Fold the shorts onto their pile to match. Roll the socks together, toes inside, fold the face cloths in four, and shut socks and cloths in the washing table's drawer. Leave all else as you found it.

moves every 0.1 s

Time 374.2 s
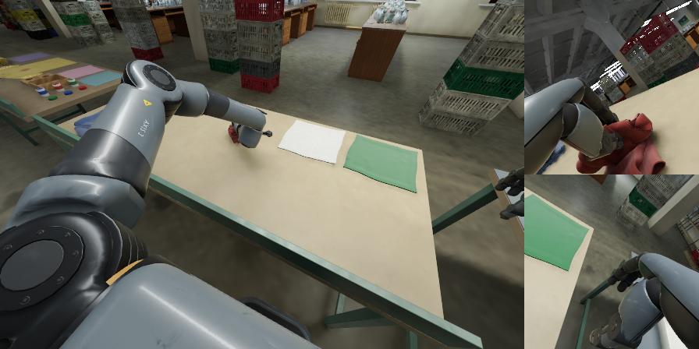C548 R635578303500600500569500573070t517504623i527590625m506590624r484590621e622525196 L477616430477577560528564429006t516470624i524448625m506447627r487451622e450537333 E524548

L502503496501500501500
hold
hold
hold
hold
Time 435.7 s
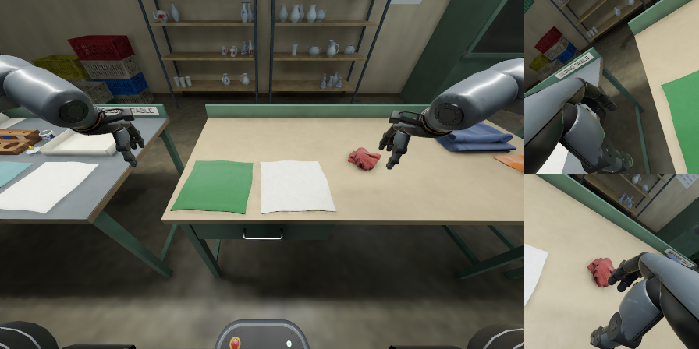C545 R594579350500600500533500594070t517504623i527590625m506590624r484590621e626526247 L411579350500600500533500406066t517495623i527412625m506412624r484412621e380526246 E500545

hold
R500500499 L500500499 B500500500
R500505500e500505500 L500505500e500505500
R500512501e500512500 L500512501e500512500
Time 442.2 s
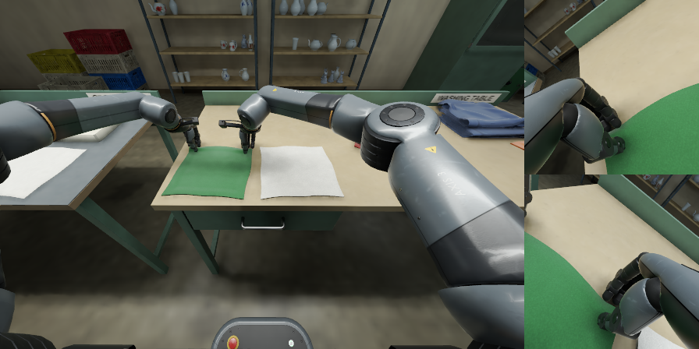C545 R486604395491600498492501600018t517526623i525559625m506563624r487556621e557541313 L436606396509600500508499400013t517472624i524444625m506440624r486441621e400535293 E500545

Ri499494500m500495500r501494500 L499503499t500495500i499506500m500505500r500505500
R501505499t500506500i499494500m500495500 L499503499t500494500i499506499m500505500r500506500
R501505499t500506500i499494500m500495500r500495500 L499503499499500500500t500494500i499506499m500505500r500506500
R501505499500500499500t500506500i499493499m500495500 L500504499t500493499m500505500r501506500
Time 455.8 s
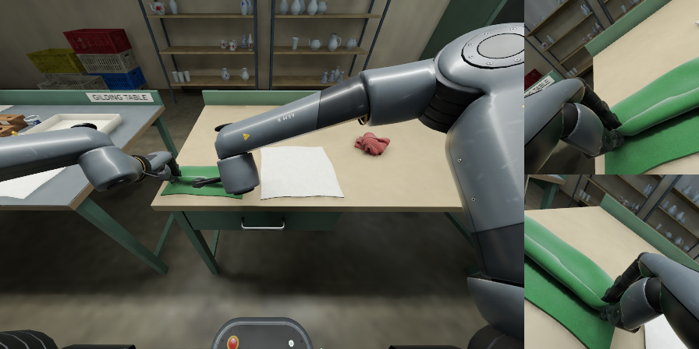C545 R482602347491597520496479598000t517534624i524551625m506550625r487548621e565518306 L433603350508597521505521402001t518466624i524449625m506448625r487453621e380528250 E500545

R501499495t500491500i502520502m500518501r498527501 L500499495t500508499i502481501m500482500r498474502
R501498494t500477500i503529499m500529500r497530500 L500499495t499522500i503469500m500472499r497465501
R501498495t500472500i503527498m500525499 L500498495t499527501i502475499m500476499r498475499
R500498495t500482500m500515499r499512499 L501498495t499519500i502483498
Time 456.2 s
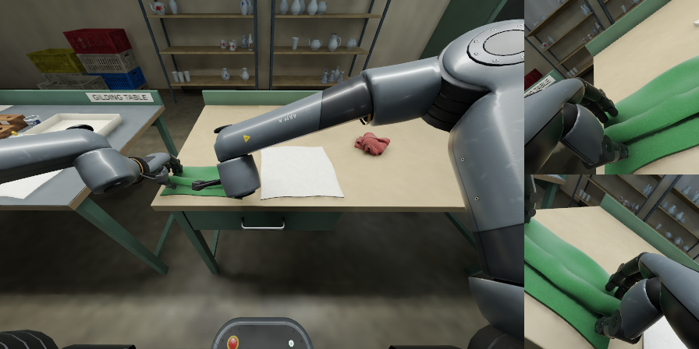C545 R482602345491597520496479598049t517514624i527580625m506578624r485579621e566517306 L433603348508597521505521402049t517486624i526421625m506420625r484419622e380528248 E500545

R500498495t500494500i501506500m500506500 L501498495t500507500i501495499m500495500
R500498495499500500500i500501500 L500498495499500500500t500501500
R500498495498500500500 L500498495498500500500t500499500
R500497496497500500500i500499500 L500498496497500500500m500501500
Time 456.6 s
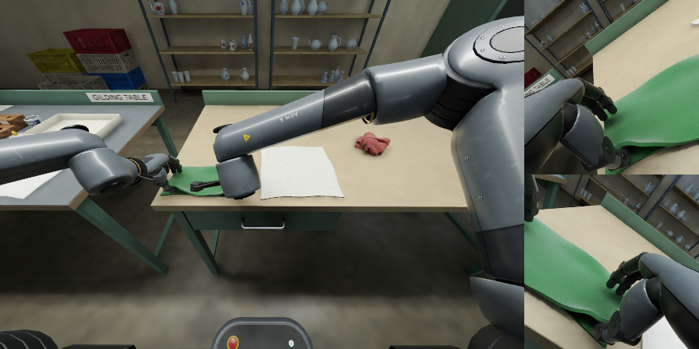C545 R482601342491598518496481598055t517511624i527582624m506582625r484582621e566517305 L433602345508598519505519402055t517489624i527418625m506417625r484418621e379528246 E500545

R500497496497500500500 L501498496497500500500
R500498496498500500500 L501497496498500500500
R500498496498499500500 L500497496498500500500
R500498496497500500500 L500498496497500500500
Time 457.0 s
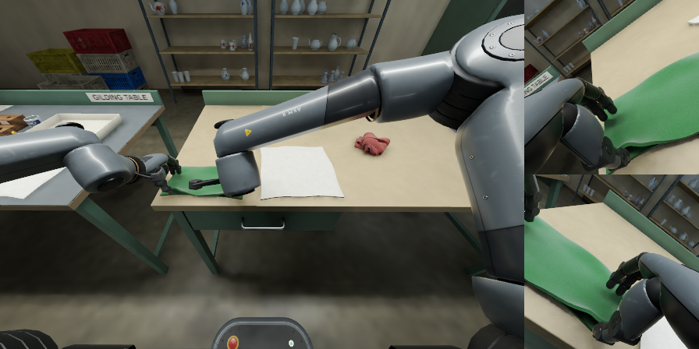C545 R482600341491598515495485599054t517511624i527582625m506582625r484582621e567516305 L433601343508599515505515401054t517489623i527418625m506418625r484418621e379528244 E500545

R500498496497500500500 L500498496
R501498496498500500500e500496498 L500498496498500499500
R501497495498500500500 L501498495497500499500
R500497496498500500500 L500498495497500500500
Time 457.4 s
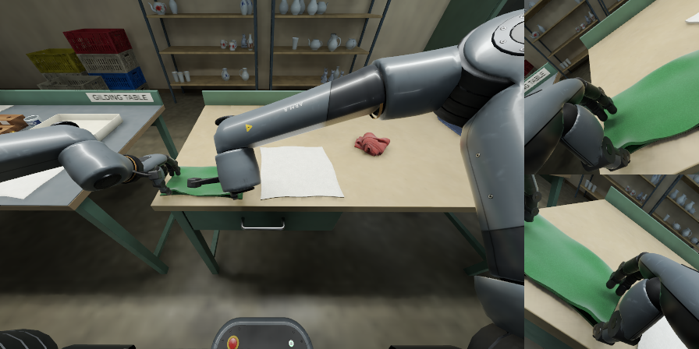C545 R482599339491599511495488599054t517511624i527582625m506582625r484582621e568515304 L433600341508599512505511401054t517489623i527418625m506418625r484418621e379528243 E500545

R500499497498500500500 L500498497
R500500498
hold
hold
R507490506499500499500 L508490506499501500500
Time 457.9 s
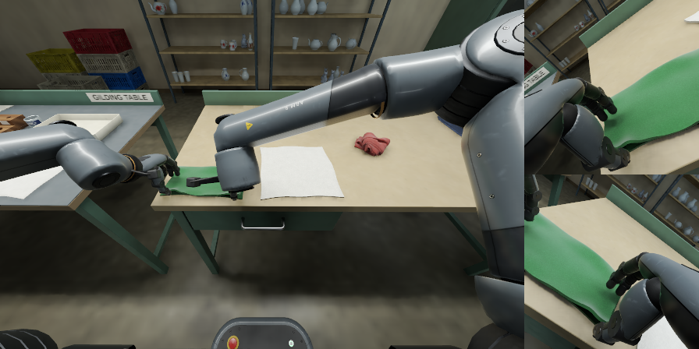C545 R482599338491599510495490599054t517511624i527582625m506582625r484582621e568515304 L433600341508599511505510401054t517489623i527418625m506418625r484418621e379528243 E500545

R515480513498501499500 L516480513498501500500
R520479517498501500500 L520479517498501500500
R522483518498501501500 L522483517498501500500
R523490519498501500500 L523490518498501500500e509491530
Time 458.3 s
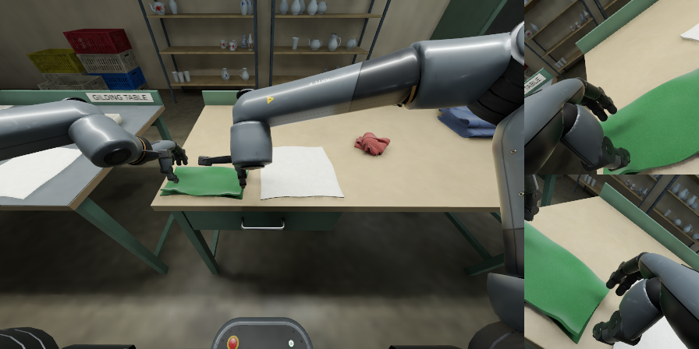C545 R490591344491599507497492600054t517511624i527582625m506582625r484582621e577513301 L441592347508599507503507400054t517489623i527418625m506418625r484418621e381526252 E500545

R525497520498501500500 L524497519499501500500
R528501522499502500500 L527499520499501500500
R530501523499502500500 L530500520499502500500
R532500523499501500500 L532500521
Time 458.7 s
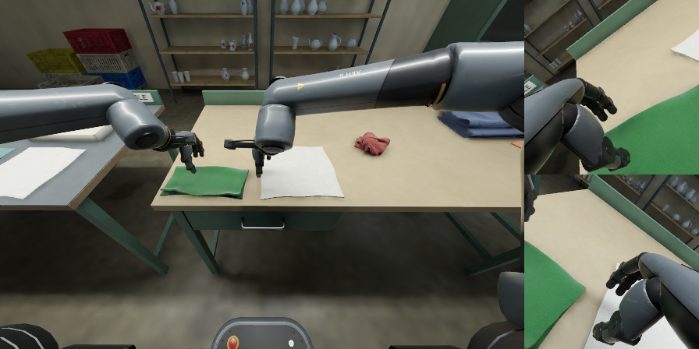C545 R502590354491599505499495600054t517511624i527582625m506582625r484582621e586515298 L452591356508600505501505400054t517489623i527418625m506418625r484418621e387523268 E500545

R534500523499501500500 L533500521500501500500
R535500525499502500500 L534500521499501500500
R536501525499502500500 L536500522499502500500e526496533
R536500525499502500500 L536500522e528496531
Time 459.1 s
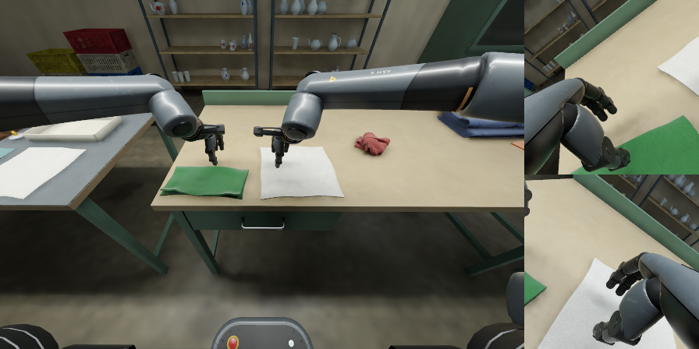C545 R517590364491600504501496600054t517511624i527582625m506582625r484582621e595519295 L467591365508600503499503400054t517489623i527418625m506418625r484418621e397522283 E500545

R537501525 L536499522500501500500e529499529
R537501525499501500500 L535500522499502500500e529502527
R536501525498502500500 L535500522
R535501526 L534500522500501499500
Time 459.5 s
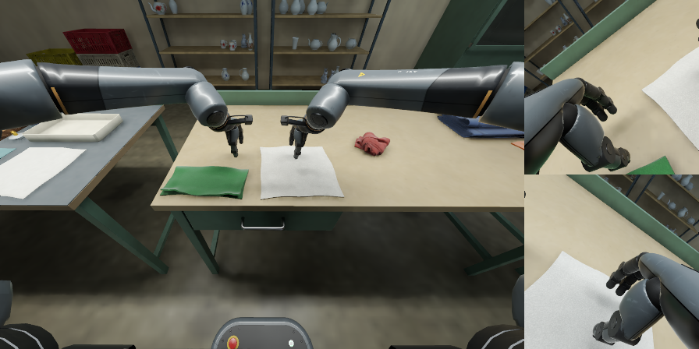C545 R534590376492600502503499600054t517511624i527582625m506582625r484582621e601522292 L483591375508600501497501400054t517489623i527418625m506418625r484418621e410522296 E500545

R533501525499501500500 L532500521499501499500
R531501523499502500500 L530500521499502500500
R530502523e502506501 L529502522
R530507524 L529506523
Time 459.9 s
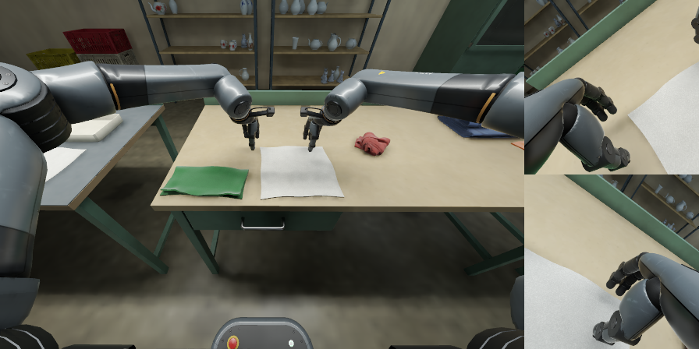C545 R548591386491600500505500600054t517511624i527582625m506582625r484582621e603526292 L497592385508600499495499400054t517489623i527418625m506418625r484418621e424526304 E500545

R529512524 L529511523
R523517520 L523517520
R515521515 L516522515
R507525508500500500500 L507526509
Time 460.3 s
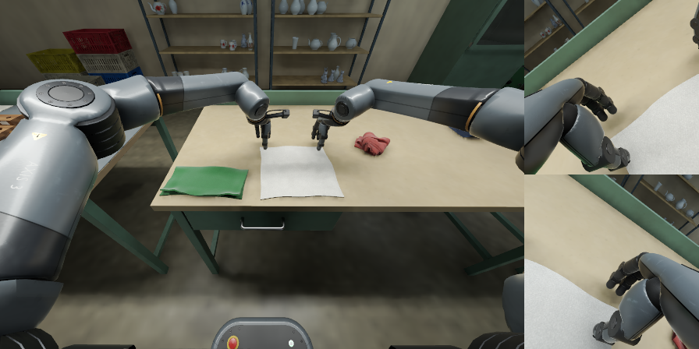C545 R558598395491600500505501600054t517511624i527582625m506582625r484582621e602532294 L507599393508600499495499400054t517489623i527418625m506418625r484418621e437533310 E500545

R502526503 L501526504500500500500
R500517501 L499517501
hold
Rt500502500
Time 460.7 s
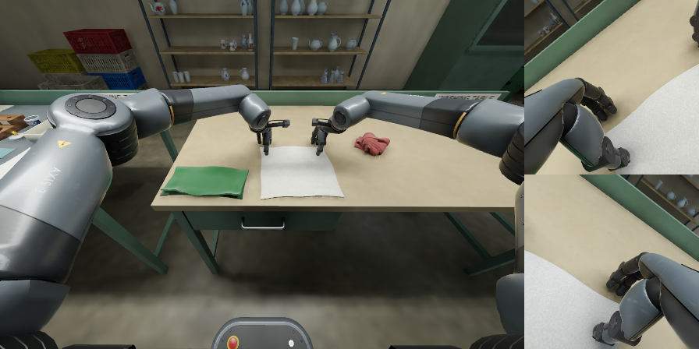C545 R559604397491600500505500600055t517510624i527582625m506581624r484582621e602535296 L508606395508600499495499400054t517489623i527418625m506418625r484418621e439537311 E500545

Rm500501500
hold
hold
R500504499t500505500i500495500m500496500r500495500 L500502499t500495500i500505500m500505500r500505500
L500503497
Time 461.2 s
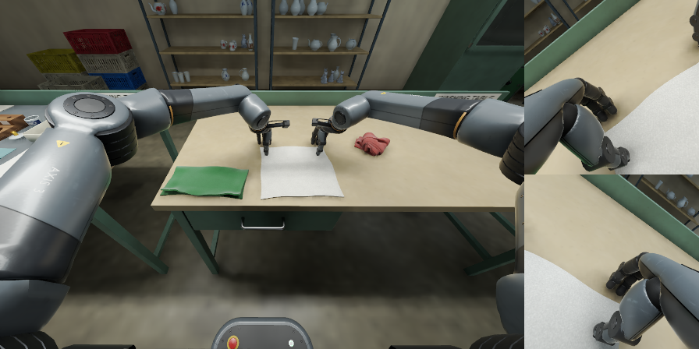C545 R559604396491600500505501600052t517512624i527580625m506581624r484580621e602535296 L508606394508600499495499400049t517486623i527420625m506420625r484420621e438537311 E500545

R500503498t500505500i500495500m500495500r500495500 L500503497t500495500i500505500m500505500r500505500
R500503498t500505500i500495500m500495500r500495500 L500503498t500496500i500505500m500505500r500505500
R500503498t500505500i500495500m500496500r500495500 L500502498t500496500i500505500m500505500r500505500
R500503498i500495500m500496500r500495500 L500502498i500505500m500505500r500505500
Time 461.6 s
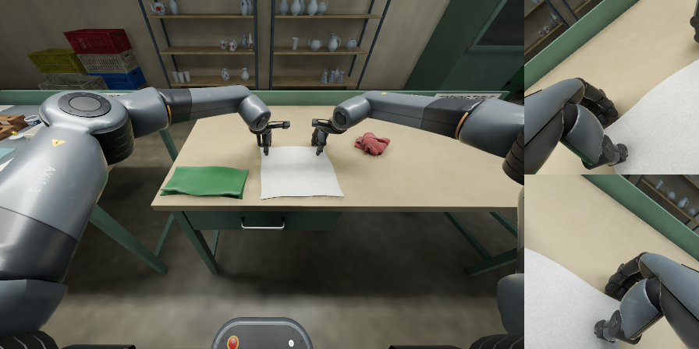C545 R559604395491600500505501600042t516515624i526573625m506575624r485574621e602535296 L508606393508600499495499400038t517482623i526426625m506427625r485426621e438536311 E500545

R500503497t500505500i500495500m500496500r500494500 L500503498t500496500i500505500m500505500r500506500
R500503497499500500500t500505500i500495500m500496500r500494500 L500503498i500505500m500505500r500506500
R500503497t500505500i500495500m500496500r501494500 L500502498t500497500i500505500m500505500r501506500
R500503498t500505500i500495500m500496500r501494500 L500502498t500497500i500505500m500505500r501506500
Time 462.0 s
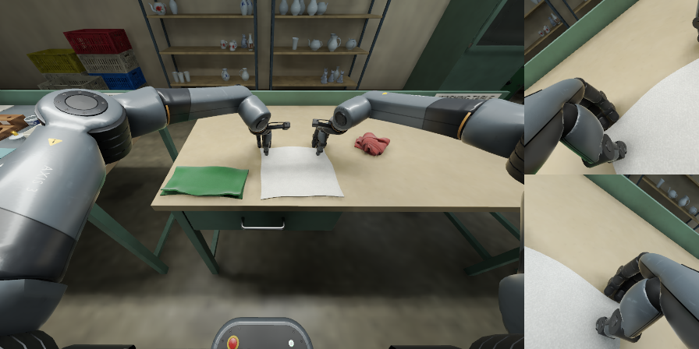C545 R559604394491600499505502600032t516520624i525567625m506570624r486567621e603535295 L508606392508600499495499400028t517478623i525432625m506433625r486434621e437536311 E500545

R500503497t500505500i500495500m500496500r501494500 L499503498t500497500i500505500m500505500r501506500
R500503497t500505500i500495500m500496500r501494500 L499502498t500497501i500505500m500505500r501506500
R500503498t500505500i500495500m500496500r501494500 L500502498499500500500t500497501i500505500m500506500r501506500
R500503498t500505500i500495500m500496500r501494500 L500503498t500496500i500505500m500506500r501506500
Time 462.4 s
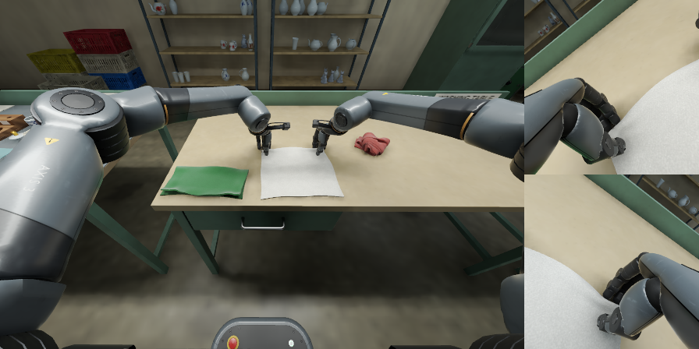C545 R558604393491600499505502600022t516524624i525562625m506565624r486559621e603534295 L508606390508600498495498400018t517473624i525438625m506439625r486441621e436535311 E500545

R500503497t500506500i499495500m500496500r501494500 L500503497t500495500i500505500m500506500r501506500
R500503497t500506500i499495500m500496500r501494500 L500503497t500495500i500505500m500506500r501506499
R501503497t501506500i499494500m500496500r501494499 L500502498t500496500i499505500m500506499r501506499
R501503498t501506500i499494500m500496500r501494499 L500502498t500495500i499506500m500506499r501506500
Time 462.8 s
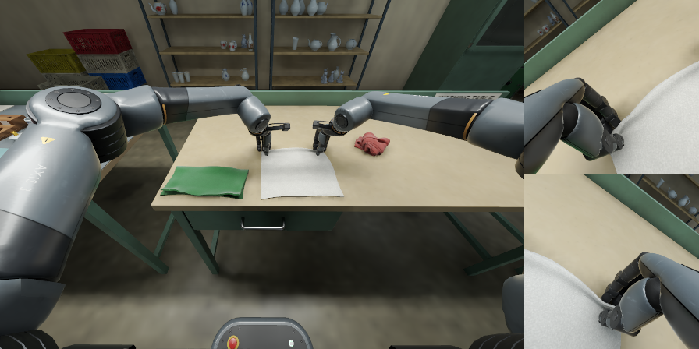C545 R558604392491600499505501600011t517530624i524555625m506560624r487552621e604534294 L507606389509600498495498400007t517468624i524444625m506446625r487448621e436535310 E500545

Rt500506500i499494500m500496501r500494500 L500503499t500495500i499506500m500506500
R500504499t500506500i499493499m500495500 Lt500495500i499506500m500506500r500503500
Rt500507499m500495500r500498500 Lt500493499i499507498m500506499
Rt500503499m500494499 Lt501489497i499507497m500505497
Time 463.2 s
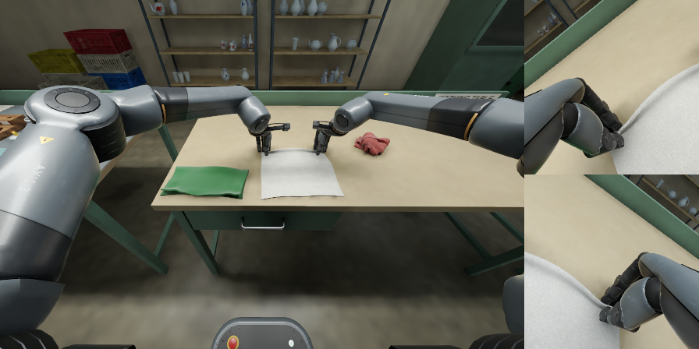C545 R558604392491600499505501600005t516533624i524552625m506555625r487547621e604534294 L508606389509600498495499400002t516468625i524449625m506449626r487452621e435534310 E500545

Ri500497499m500494500 Lt503475491i499514494m500509495
R501504500m500494499 Lt505462483i498520490m500513493
Rm500494499 Lt506459480i498521489m500513493
Rt502517495i499490496m500496497
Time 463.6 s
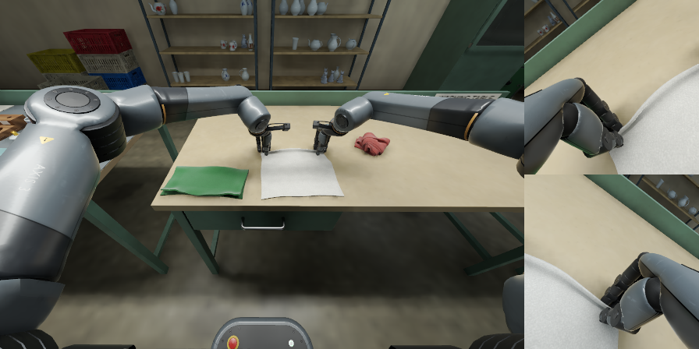C545 R558604392491600499505501600003t516531624i524552625m506551625r487547621e604534294 L508606389509600498495498400000t516467624i524450625m506451625r487452621e435534310 E500545

Rt504530489i499483493m500493496
Rt506540481i498477489m500490493
R501500499t506538482i498478489 L500499499
R501493496500501500500t506539482 L500493496501500500500
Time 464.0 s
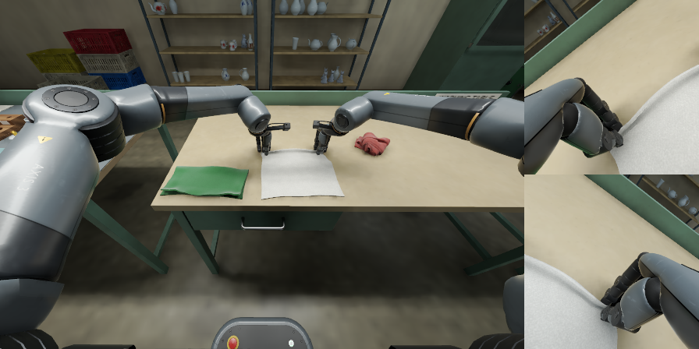C545 R558604391491600499505502600000t515534624i524550625m506552625r487547621e604533293 L508605388508600498495498400000t516466624i524449625m506451625r487452621e435534310 E500545

R501487492502501500500m500488494 L500486493502500500500
R500482489503500500500i498478489 L500482489503500500500
R500482486503500500500 L501483486503500500500
R501484485503500500500e508487486 L500485485503500500500
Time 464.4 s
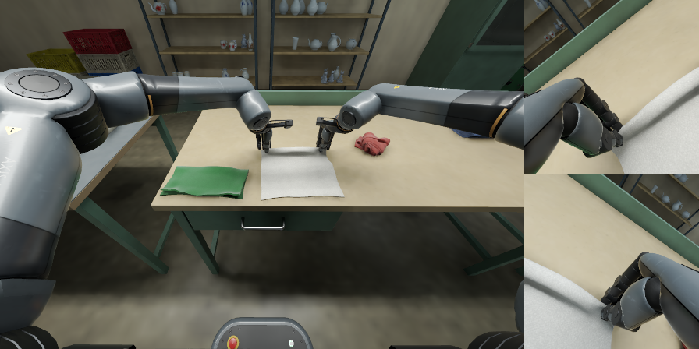C545 R559597386491600503506497600000t515535624i524551625m506553625r487547621e608530289 L508598383509600502495503400000t516466624i524449625m506451625r487452621e432528308 E500545

R501487484503500499500i498477488 L501487484502500500500
R500489483502500499500 L501489483502500500500e493484492
R500492487501499500500 L500492486502501500500
hold
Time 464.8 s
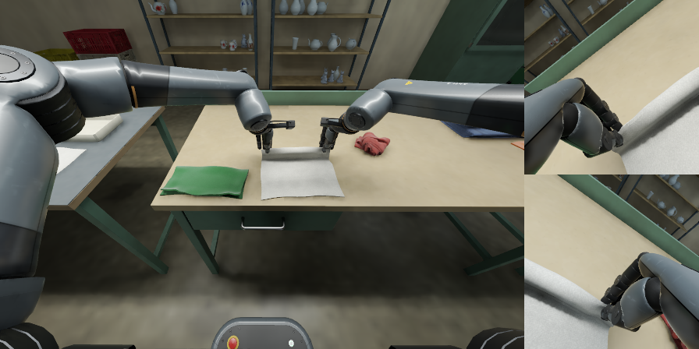C545 R559592380492599507506494600000t515535624i524551625m506553626r487547621e611525283 L508594377509599506494506400000t516466624i524449625m506451625r487452621e429522305 E500545

R500499499500500500500m500486493 L500500499500500500500
L500501501
hold
hold
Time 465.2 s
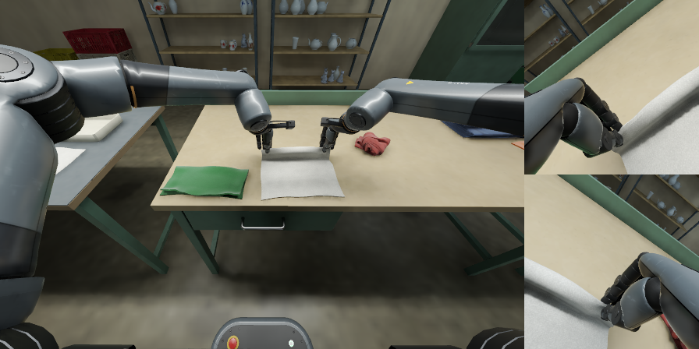C545 R559592380492599507506494600000t515535624i524551625m506553626r487547621e612525282 L508594377509599506494506400000t516466624i524449625m506451625r487452621e429522305 E500545

R500500500
hold
R500499497 L500499497
R500496490501500500500 L500497490501500500500
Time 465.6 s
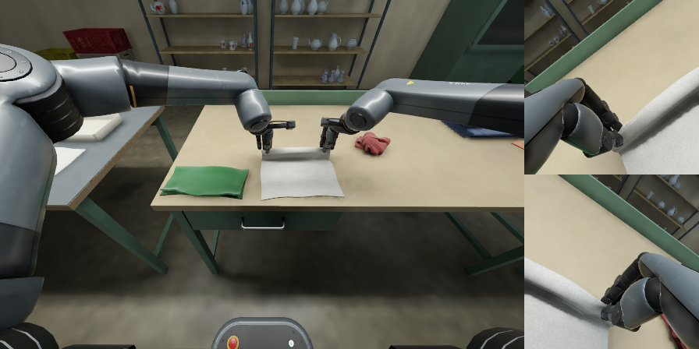C545 R559592379492599506506494600000t515535624i524551625m506553626r487547621e612525282 L508594377509599506494506400000t516466624i524449625m506451625r487452621e429522304 E500545

R501494485503500500500 L501495484503500500500
R501495482503500500500 L501494481503500500500
R501496481503500500500 L500495480503500500500
R500497481503500500500 L500498480503500500500t506461481
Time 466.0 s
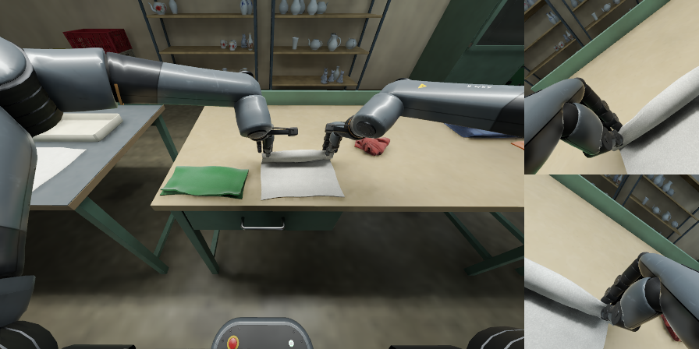C545 R559590372492599511506489599000t515535624i524551625m506553626r487547621e616524276 L508592369509599510494511401000t516466624i524449625m506451625r487452621e426518302 E500545

R500499481503500500500 L501499480503500500500
R501500480503500500500 L501500479502500500500
R501502479502500500500 L501502478502500500500
R501505479502500500500 L501505478502500500500
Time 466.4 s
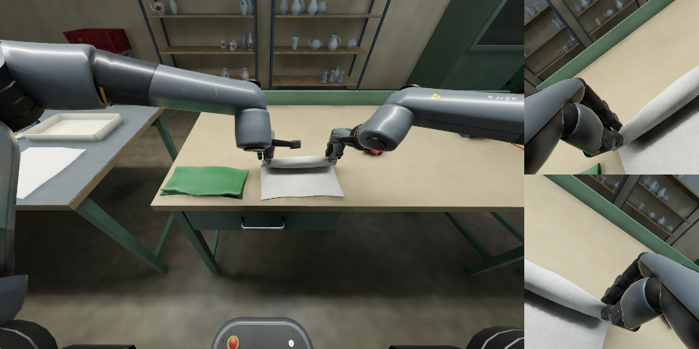C545 R559591363492598516506484599000t515536624i524551625m506553626r487547621e619524268 L508592359509598515495515401000t516466624i524449625m506451625r487452621e424515300 E500545

R500508480502500499500 L500508479502500500500
R500510480502500499500 L500510479503500500500
R501511481502500500500 L501511480503500500500
R501511482502500500500 L501511481502500500500
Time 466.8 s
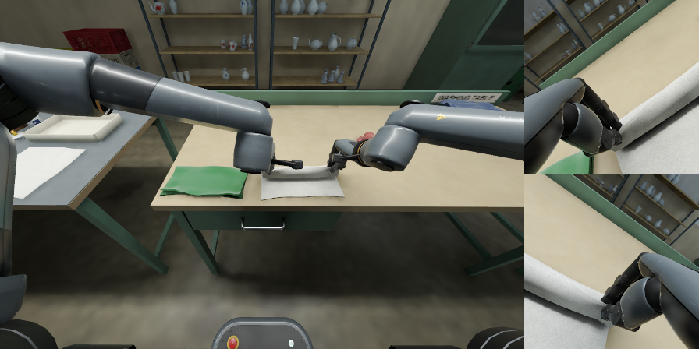C545 R560595354492598520506481598000t515536624i524551625m506553626r487547621e622525262 L509596350510598519495520402000t515463624i524448625m506451625r487452621e424514299 E500545

R501512483 L501512483i498524488
R500512485 L501512485501500500500e505499502
R500512487500500500500 L500512487
R501512489 L500513488
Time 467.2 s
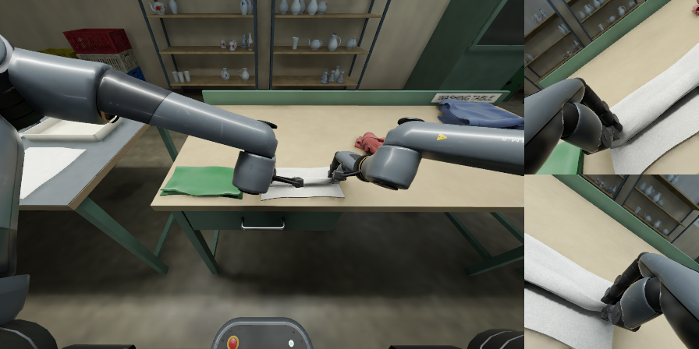C545 R560600348493598521506480598000t515536624i524551625m506553626r487547621e624526259 L509602344510597520495521402000t515457622i524452624m506452625r487452621e426515300 E500545

R500510492 L501511491t506470484
R499506496
L499501499
Rt506537481
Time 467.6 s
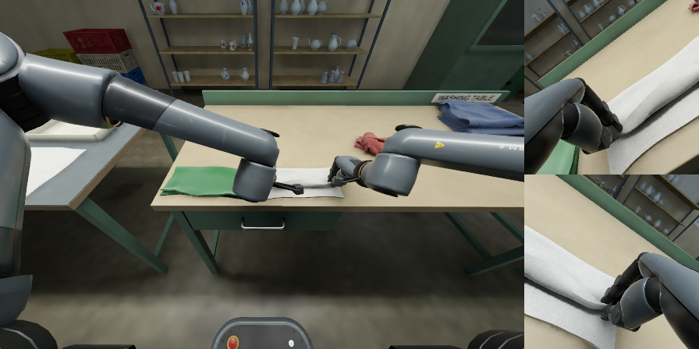C545 R560602347493598521506480598000t515535624i524551625m506553626r487547621e624527258 L509604342510597520495521402000t515456621i524452624m506451625r487452621e427516301 E500545

hold
R500500500
hold
Rt506537482 Lt507472485i498520490
R500500498499500500500t504526489i499487494m500495496r499507501 L500501498497500500500t505482491i499510495m500503497r499493501
R500500496498500500500t502499499i501510501m500512500r498522502 L500501496493500500500t502508501i501487502m500487500r498483502
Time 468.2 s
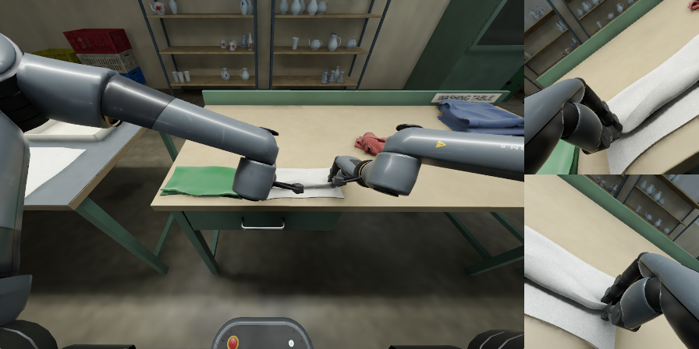C545 R560602346493598520506481598001t515536624i524552625m506555626r487551622e624527258 L509604341510598517495518402000t515456621i524450625m506450625r487449621e426516301 E500545

R500500495497499500500t501480500i503527501m500524500r497532500 L500500495492500500500t501527502i503473501m500472500r497469500
R500499495496500500500t501474500i503530499m500521499r498524499 L500500494492500501500t500530503i503472501m500468502r498473500
R500499495497500500500i502523498m500515499 L499500494492500501500t501526501i502478498m500475499r499484499
R500499495497500501500t500489500i501510499m500509499r499506499 L499500495492500500500i502481496m500483497r499493499
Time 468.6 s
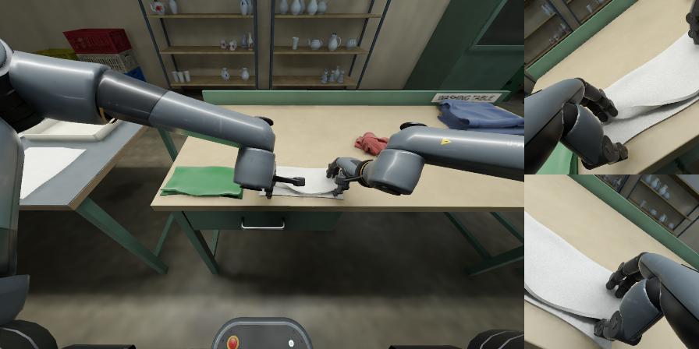C545 R560602343492599515506486599051t516512624i527581624m506578625r485579621e624527257 L508604338509600505495505400049t516485624i526421625m506418625r484420622e425516300 E500545

R499499493497500501500t500497500i500502500 L499500493494500500500i501489498m500490497
R499498493497500500500 L500500491t500502500i500498500
R499498492 L500499490i500504502m500498500
R500498492498500500500 L500499490i499505501m500502500
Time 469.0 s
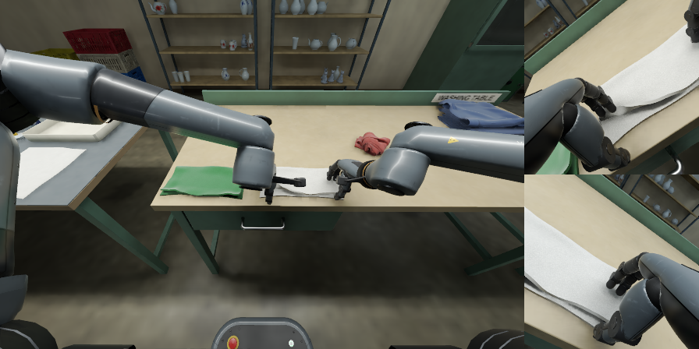C545 R560602340492599511506489599055t516511624i527582625m506582625r484582621e625527255 L508604334508600501495502400059t517489623i527416624m506410623r484418621e424515300 E500545

R500498492498500500500 L499499490499500500500i500503501m500506502
R499499492498500500500 L499500489m500507502
R499498492498500500500 L500499491
R500497493498500500500 L500497492m500504500
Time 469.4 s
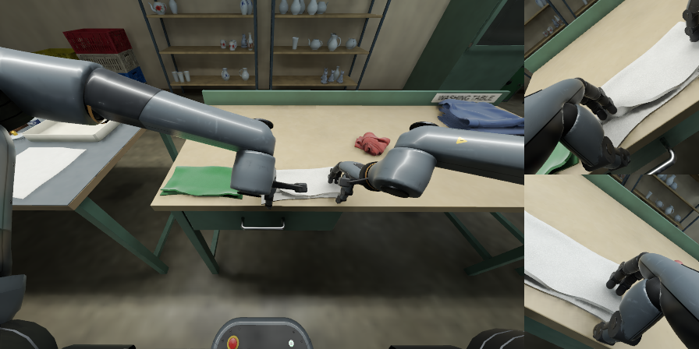C545 R560601336492599508506492600055t516511624i527582625m506582625r484582621e625527252 L508603330508600501495501400055t517489623i527418625m506416625r484418621e423515299 E500545

R500497493 L500497492501500500500m500503500
R499497492499500500500 L499497493
R499497492499500500500 L499497493m500501500
R500497493499500500500 L500496493501500500500
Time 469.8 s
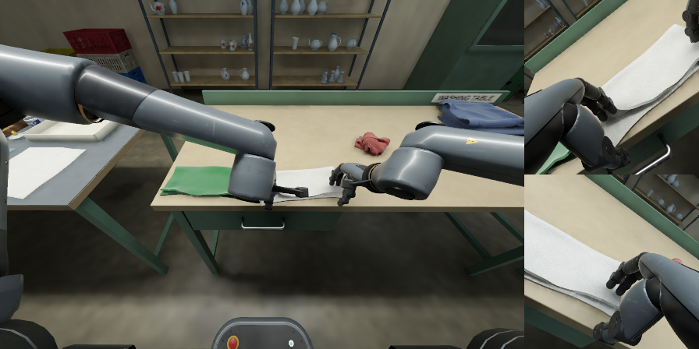C545 R559599333492599507506494600055t516511624i527582625m506582625r484582621e626527249 L508602327508600502495502400054t517489624i527418625m506419625r484418621e423513298 E500545

R500498496 L500498496m500499500
hold
L500500500
hold
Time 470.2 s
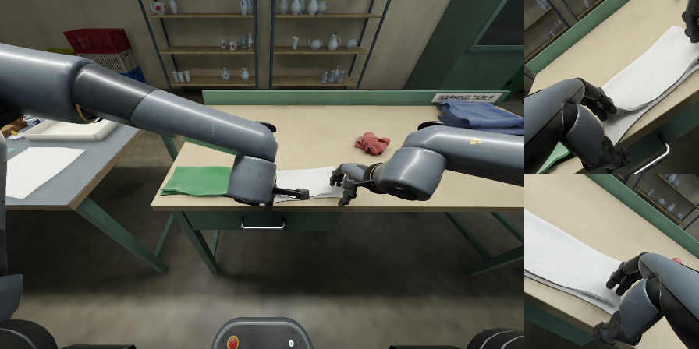C545 R559599332492599506506494600055t516511624i527582625m506582625r484582621e626527248 L508601326508600503495503400054t517489624i527418625m506418624r484418621e423513298 E500545

L500499499
R501493500499504500500 L498490496499499500500
R502485500498509499500 L496480494498497500500e493489490
R503483500498512499500 L493478495498495500500e492488489
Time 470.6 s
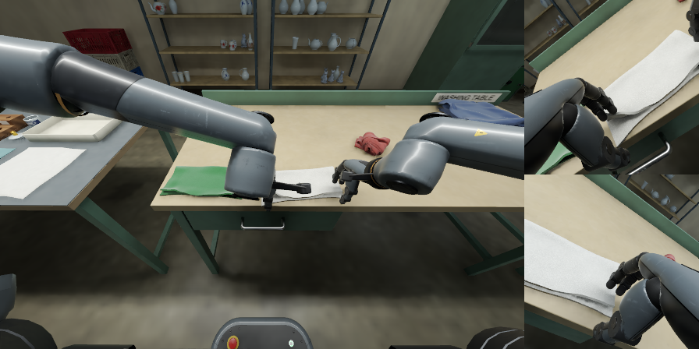C545 R560596332493600505512496599055t516511624i527582625m506582625r484582621e626527249 L507597325508600501497502400054t517489624i527418625m506418624r484418621e421511296 E500545

R503486501498513499500 L490481497498493500500e491491490
R503489503498514499500 L486485500498491500500
R503492505498514500500 L481489504497488501500
R503494507497515500500 L475490507497486501500
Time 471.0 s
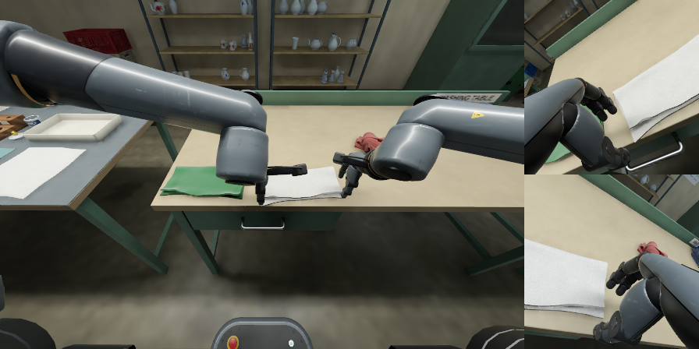C545 R561591333494600504533499594055t516511624i527582625m506582625r484582621e624525253 L501590325508600499511498401054t517489624i527418625m506418624r484418621e417508292 E500545

R504494509497515500500e492491519 L469490509498485501500
R504494510497516500500 L463490511498484501500
R503495511498516500500 L460491512498484501500
R503497512497516500500 L458493513498484501500
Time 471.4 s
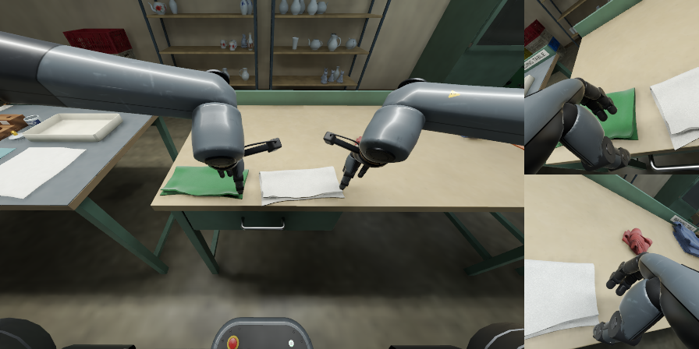C545 R563588338494600501557503582055t516511624i527582625m506582625r484582621e621521262 L483585330507600498537495407054t517489624i527418625m506418624r484418621e408508285 E500545

R503497512497516500500 L458495514498484501500e480503483
R503498511497516500500 L459497513497484501500e484502485
R502499510498516500500 L462498512497484501500
R502500509498515500500 L464499512498484500500
